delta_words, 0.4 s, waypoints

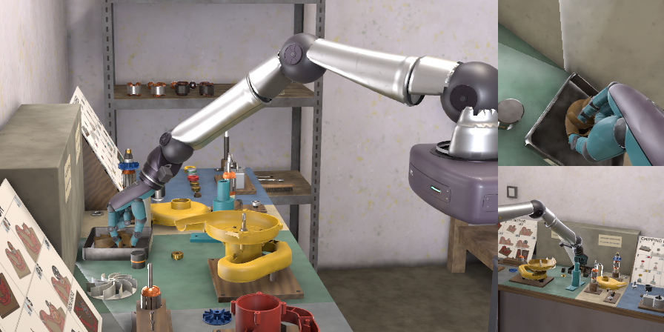R -264 575 1692, 0 100 0, -99 0 -11, 6, tips 15 32 124, 15 62 125, 7 45 62, -10 43 56, -22 42 51. Base. Camera 604, 0 23 97, 100 -1 0

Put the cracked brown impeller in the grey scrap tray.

R down 8 close 6t501516495i503484495m500500500r500499500l500500500 B500500500
